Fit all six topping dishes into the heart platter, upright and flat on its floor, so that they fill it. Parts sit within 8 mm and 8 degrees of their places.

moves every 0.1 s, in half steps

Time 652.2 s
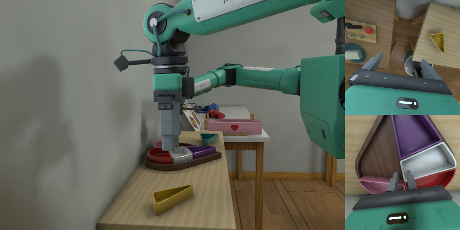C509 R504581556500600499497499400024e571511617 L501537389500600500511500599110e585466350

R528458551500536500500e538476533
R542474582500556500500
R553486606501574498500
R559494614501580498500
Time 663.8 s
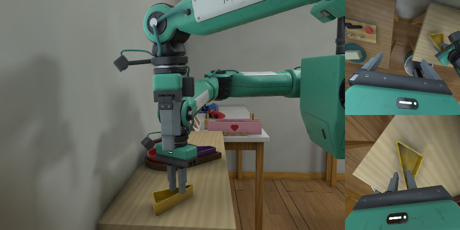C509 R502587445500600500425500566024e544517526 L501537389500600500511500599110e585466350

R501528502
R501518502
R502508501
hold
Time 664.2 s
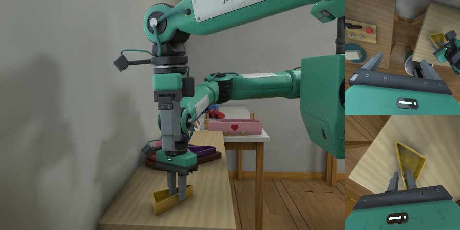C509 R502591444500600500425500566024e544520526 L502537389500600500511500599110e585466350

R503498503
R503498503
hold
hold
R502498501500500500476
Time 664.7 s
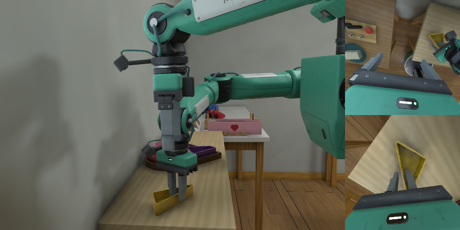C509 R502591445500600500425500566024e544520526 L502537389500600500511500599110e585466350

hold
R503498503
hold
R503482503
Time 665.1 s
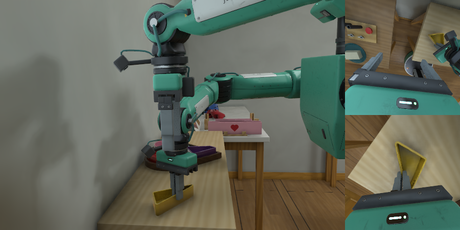C509 R502591445500600500425500566004e544520526 L501537389500600500511500599110e585466350

R501454502
R503434518500496500500
R510428543500488500500
R515438574500478500500
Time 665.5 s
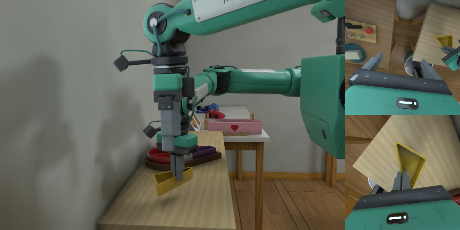C509 R503577451500600500421500561004e543513532 L502537389500600501511499599110e585466350

R518458598500470500500
R520476611500466500500
R521490615500466500500
R522496618500464500500
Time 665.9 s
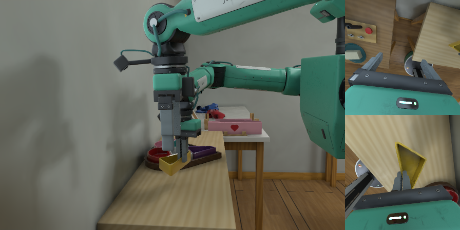C509 R508573475499600500408499539004e543509557 L501537389500600500511500599110e585466350

R522498620501464498500e519494608
R522498620501464498500
R522498620500464500500
R522498620500464500500
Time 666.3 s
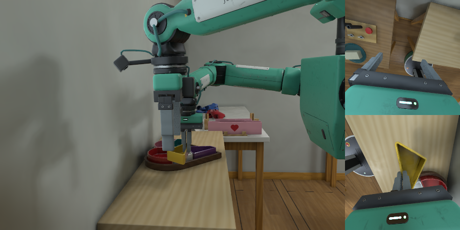C509 R513573501499600499401500512004e549508582 L502537389500600501511499599110e585466350

R522498620502464499500
R522500618502464499500
R522498618500464500500e557502593
R524498620500464500500e564502591
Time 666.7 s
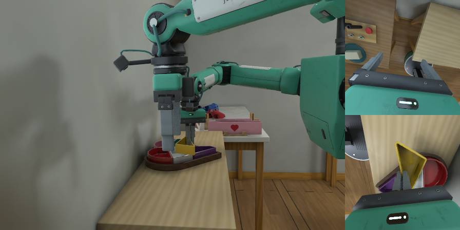C509 R517573527500600500401500484004e561508604 L501537389500600501511499599110e585466350

R524498620500464500500e570504586
R522500620501466498500
R522498618502466499500
R522500618502464501500
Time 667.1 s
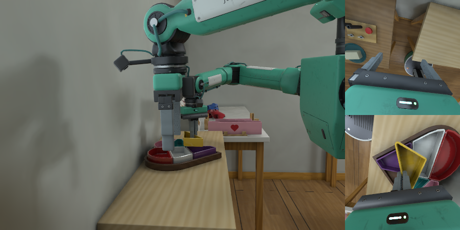C509 R522573553500600500409500458004e578510623 L502537389500600500511500599110e585466350

R522504618500464500500
R519508600500470500500
R514512571500478500500e546508529
R509510540502488501500e523502513
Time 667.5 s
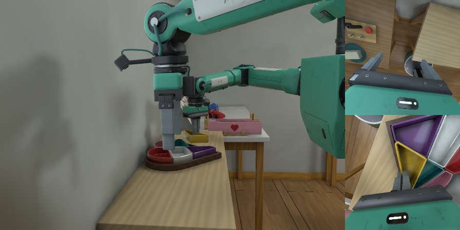C509 R526576572500600499420500440004e593513634 L502537389500600500511500599110e585466350

R504502514502496501500e507500504
Re495498496
hold
hold
R502498501
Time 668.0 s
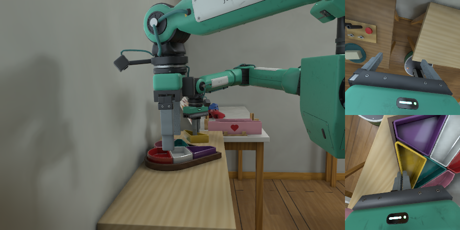C509 R526576573500600500420500440004e594512634 L502537389500600500511500599110e585466350

hold
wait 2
R501502498
R501508498
R501520498
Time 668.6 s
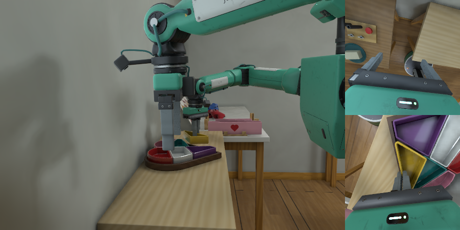C509 R526577573500600500420500440004e594513634 L502537389500600500511500599110e585466350

R502528499
R502534499
R502534501
R502526501
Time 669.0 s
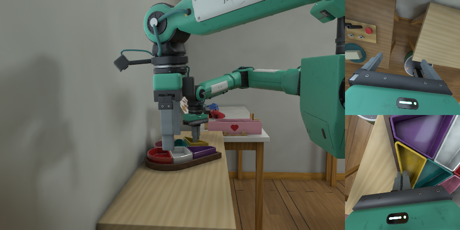C509 R526585573500600500420500440004e593516634 L502537389500600500511500599110e585466350

R502518501
hold
hold
R502500499500500500521
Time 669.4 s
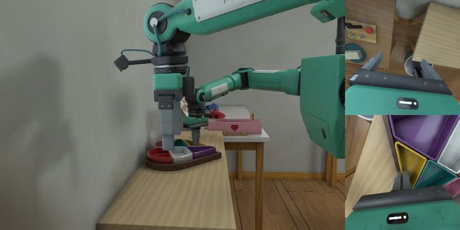C509 R526587573500600500420500440004e593517634 L502537389500600500511500599110e585466350

hold
hold
hold
R502494501
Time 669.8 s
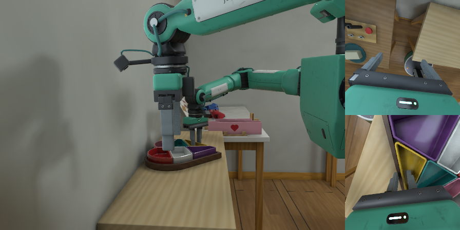C509 R526588572500600500420500440025e593517634 L502537389500600500511500599110e585466350

R501468502
R506440502
R520418498
R538410493e522462509
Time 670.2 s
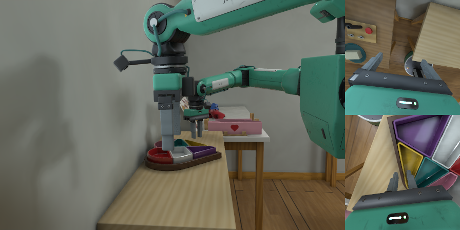C509 R527576572500600500420500440025e595514635 L501537389500600500511500599110e585466350

R558412488e528468511
R571420486e532478512
R562436488e528480511
R543456490
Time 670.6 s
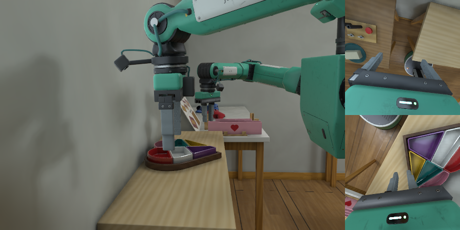C509 R540559570499600500420499440025e603507638 L502537389500600500511500599110e585466350

R522478496
hold
R502498501
hold
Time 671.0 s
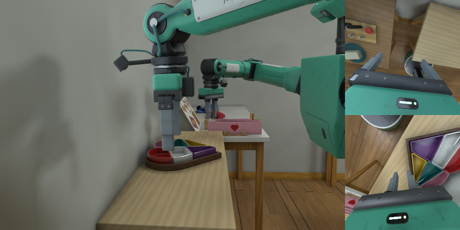C509 R543556569500600500420500440025e604506638 L501537389500600500511500599110e585466350

hold
hold
hold
hold
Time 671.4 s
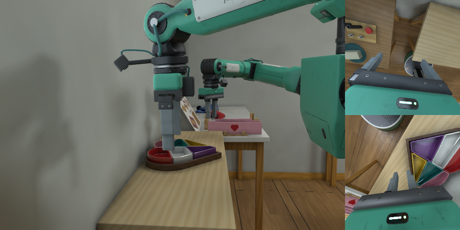C509 R543556569500600500420500440025e604506638 L502537389500600500511500599110e585466350

hold
hold
hold
hold
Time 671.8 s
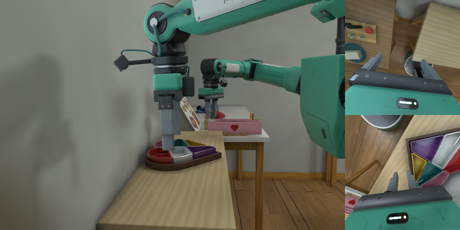C509 R543556569500600500420500440025e604506638 L502537389500600500511500599110e585466350

done
